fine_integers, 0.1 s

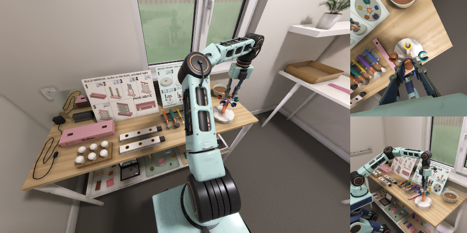R 453 -398 193, 0 0 -100, -34 -94 0, 28. Base. Head -18 47. Camera -4 110 624, 65 -21 -73, -31 -95 0
45280,-39801,19276,30935,-5448,58,2759,0,0,0,-3178,8138

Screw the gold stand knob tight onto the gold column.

45311,-39706,19176,29871,-9699,57,3780,-1,6,2,-3157,8150
